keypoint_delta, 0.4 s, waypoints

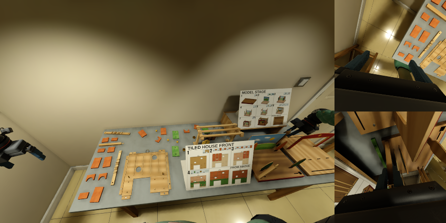R 886 663 516, -50 87 -5, 9 0 -100, 15. L -652 510 242, 0 100 0, 95 0 32, 110. Base. Camera 806, 0 65 76, 100 0 0

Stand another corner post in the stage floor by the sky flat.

R500504500500499485498499515 L500500500500500500500500500 B500500500
